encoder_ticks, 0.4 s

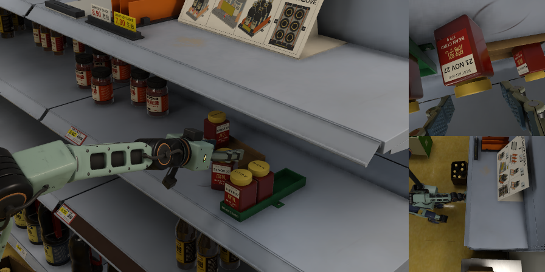R joints -96 -28 -89 113 -47 2 17, 659 6 110, 89 28 -36, -30 95 0, 72. Torso joints 79. Camera -69 -919 755, 52 72 -46, 81 -58 1
951,1735,1031,3332,1519,2066,2247,72,79

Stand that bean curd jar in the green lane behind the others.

885,1410,1158,3228,1461,2334,2014,72,79
